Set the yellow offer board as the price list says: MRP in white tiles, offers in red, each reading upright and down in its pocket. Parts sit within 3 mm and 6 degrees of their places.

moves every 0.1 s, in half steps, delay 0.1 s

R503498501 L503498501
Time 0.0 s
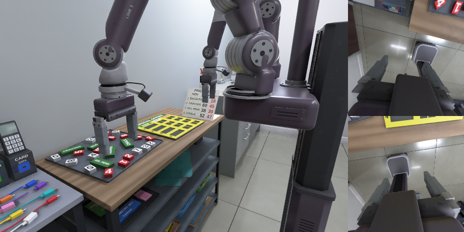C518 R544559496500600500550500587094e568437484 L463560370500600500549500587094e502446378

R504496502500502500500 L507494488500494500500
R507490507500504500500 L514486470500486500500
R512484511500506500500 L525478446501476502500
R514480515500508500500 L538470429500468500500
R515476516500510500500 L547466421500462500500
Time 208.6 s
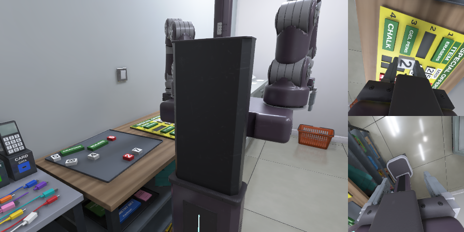C518 R633561457500600500572500431094e607446427 L499592544498600499414499551042e507473516

L606552537502510496500
L584554528
L559550519501504498500
L531532509
L512514503503502499500
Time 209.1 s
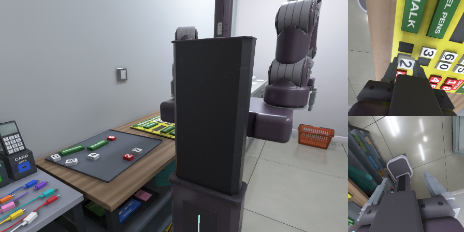C518 R633561457500600500572500431094e607446427 L521606552499600499418500557042e520486524

hold
hold
hold
hold
hold
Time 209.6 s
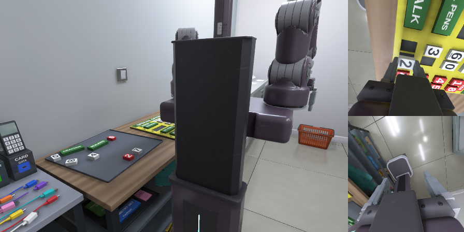C518 R633561457500600500572500431094e607446427 L522607553499600500418499557042e520486524

L499500497
L497498497
L497498497
hold
L499498497
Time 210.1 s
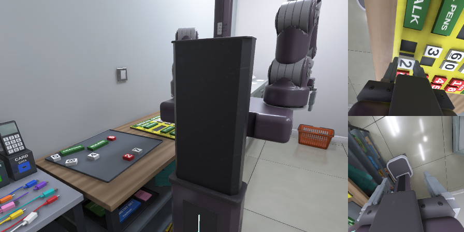C518 R633561457500600500572500431094e607446427 L522607552499600500418499557042e520486524

hold
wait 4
L501500498
L500504500
L500508500
L500508500
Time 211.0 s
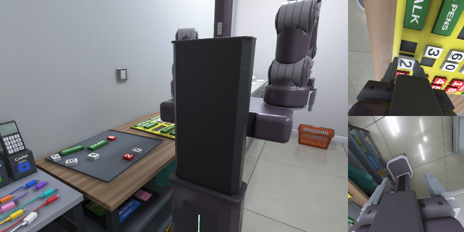C518 R633561457500600500572500431094e607446427 L522608553499600500418500557042e520487524

L501508498
L499510497
L499510497
L501508498
L501508498
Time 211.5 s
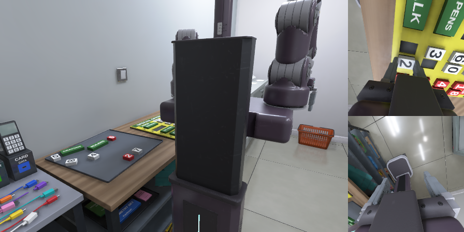C518 R633561457500600500572500431094e607446427 L522611553499600500418500557042e520490525

L499510497
L499510497
L499508497
L499508497
L499498497
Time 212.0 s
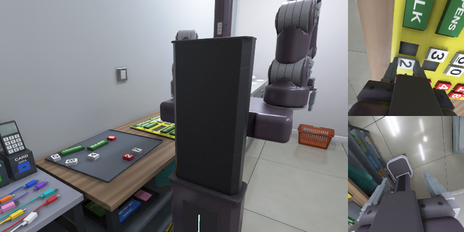C518 R633561457500600500572500431094e607446427 L522613553500600500418500557042e520492526

hold
hold
hold
hold
hold
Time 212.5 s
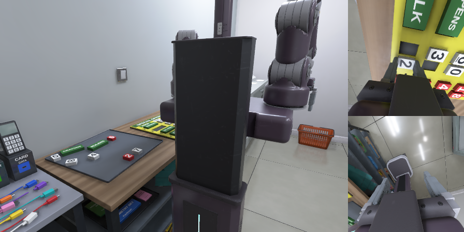C518 R633561457500600500572500431094e607446427 L522613553499600500418499557042e520491526

L501498498500500500511
hold
hold
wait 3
L497472497
L492446494501500498500
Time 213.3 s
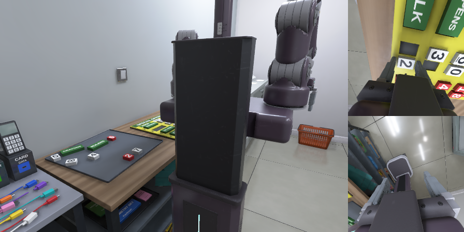C518 R633561457500600500572500431094e607446427 L522613553499600500418500557053e520490525

L464432482501502498500
L433432473
L409444465498504499500
L394458458497504501500
L386468455499504502500
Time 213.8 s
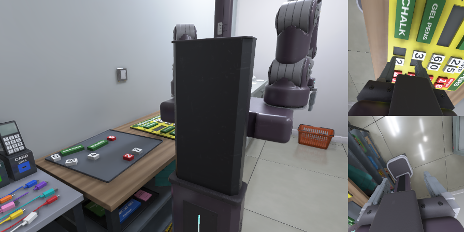C518 R633561457500600500572500431094e607446427 L506596546501600500419500559053e506475516

L385474454499504502500
L383480454499504502500
L383482454499504502500
L381484453
L385488454499504502500
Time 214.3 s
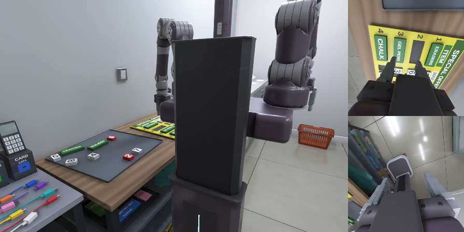C518 R633561457500600500572500431094e607446427 L475590534501600501421500562053e487470506

L404494460
L426496470
L455496483498502504500
L482498490
L495498496
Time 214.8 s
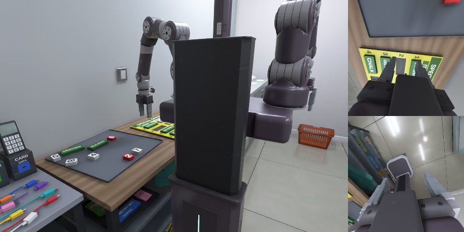C518 R633561457500600500572500431094e607446427 L455589526501600500423500564053e477471501

hold
hold
B499500500
B491500500
B477500500
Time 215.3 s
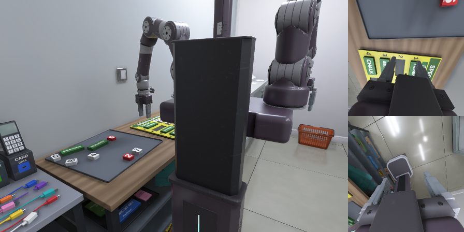C518 R633561457500600500572500431094e606446426 L454589526500600500423500564053e477471500

B462500499
B451500499
B446500500
B447499500
B454499500
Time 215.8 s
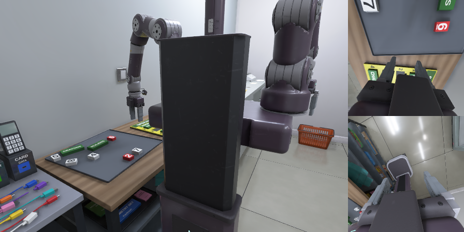C518 R620561435500600501572500431094e593446404 L442589505500600500423500564053e464471478

L508500508 B466500499
B481500500
hold
hold
hold
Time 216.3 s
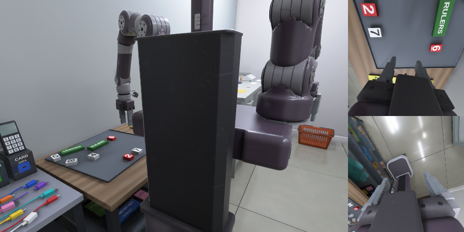C518 R614561425500600501572500431094e589446396 L436589495500600500423500564053e459471470

hold
hold
hold
hold
hold
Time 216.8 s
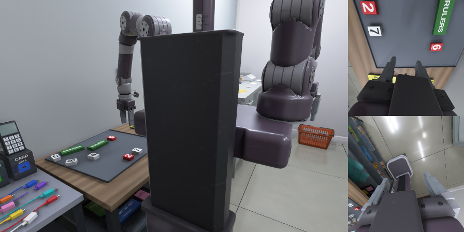C518 R614561425500600500572500431094e588446396 L436589495500600500423500564053e459471470

hold
L478496490
L450492479500502500500
L426492470
L408494465500504500500
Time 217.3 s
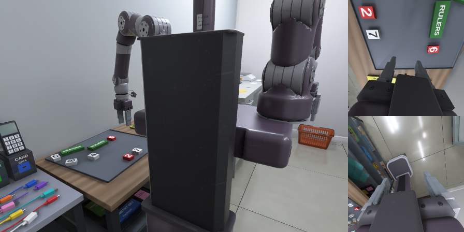C518 R614561425500600500572500431094e588446396 L429588492500600500423500564053e454472467

L399498461
L396500459499504502500
L394504458499504502500
L392508458499504502500
L392514458499504502500
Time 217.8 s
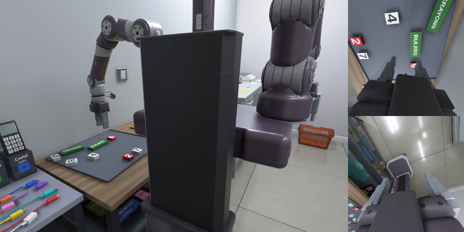C518 R614561425500600500572500431094e588446396 L401589482501600500426501567053e438480459

L393520460499504502500
L397532462501504503500
L407542464500504504500
L431550472
L459548484499502502500
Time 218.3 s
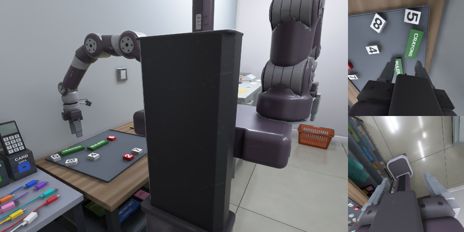C518 R614561425500600500572500431094e588446396 L374597471501600500428500569053e424499454

L481532494
L496514498
L503504499
L502500501
hold
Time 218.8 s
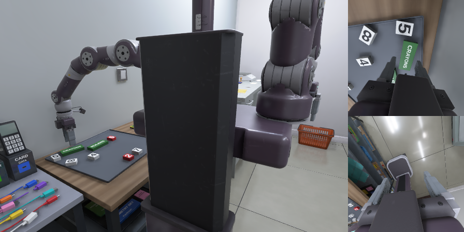C518 R614561425500600500572500431094e588446396 L370604470501600500428500570053e422504453

hold
hold
hold
L504496500
hold
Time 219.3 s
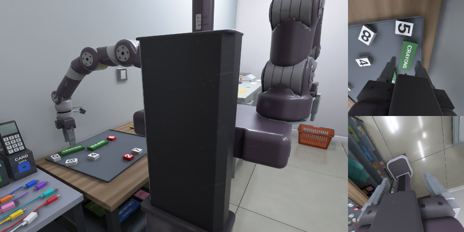C518 R614561425500600500572500431094e588446396 L370604470500600500428500570053e422504453

L504498502
hold
hold
hold
L501520503500502500500
L499540506500504500500
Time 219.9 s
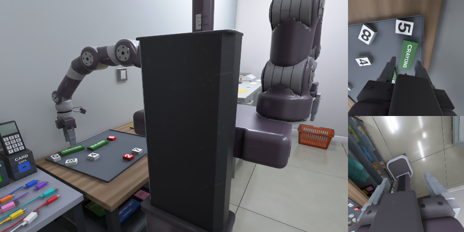C518 R614561425500600500572500431094e588446396 L370604470500600500429500570053e422506454

L498544504
L499536502
L503522499
L503508499
L503500499
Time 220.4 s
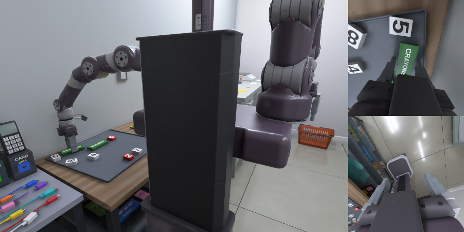C518 R614561425500600500572500431094e588446396 L369614471501600500430501571053e421513454

hold
hold
hold
L503498499500500500478
hold
hold
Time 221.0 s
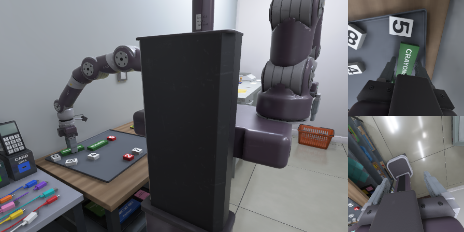C518 R614561425500600500572500431094e588446396 L370614471500600500430501571043e421513454

hold
L500498500
hold
hold
hold
L503472499501500503500
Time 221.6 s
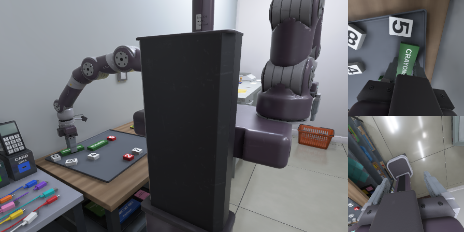C518 R614561425500600500572500431094e588446396 L369614471500600500430501571043e421514454

L507446503
L529428519
L554424536500498500500
L574428550498496499500
L586438559499494497500
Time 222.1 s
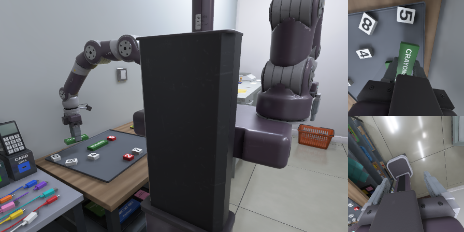C518 R614561425500600500572500431094e588446396 L379597478498600500429499570043e428494458

L592450564501494498500
L598460566501496498500
L600468567501496498500
L600476567501496498500
L601482568499494497500
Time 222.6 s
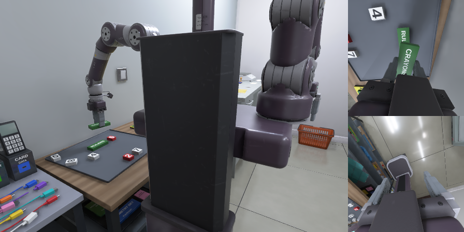C518 R614561425500600500572500431094e588446396 L405588496499600500426499567043e444479468

L602488570
L602494570501496498500
L601500568503496499500
L601504568501496498500
L603508569501494498500
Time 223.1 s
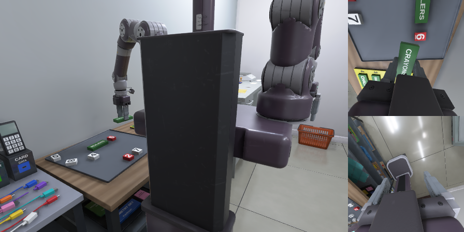C518 R614561425500600500572500431094e588446396 L432587515499600499423500563043e459477479

L601514568
L600520567503496499500
L599526569503496499500
L598530566500496500500
L595540563500494500500
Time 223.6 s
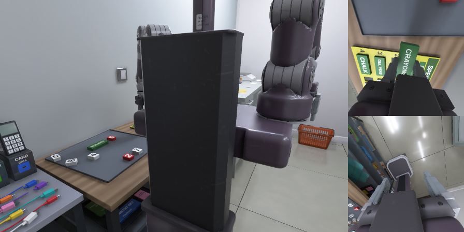C518 R614561426500600500572500431094e588446396 L458594534499600499420500560043e474483492

L590548559503494499500
L568550545
L545548528503498499500
L522532514
L507514503
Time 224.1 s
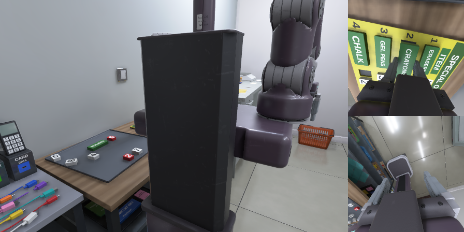C518 R614561426500600500572500431094e588446396 L473606545499600500418500557043e482496500

L503502499
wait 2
L501498498
hold
L499498497
L497498497
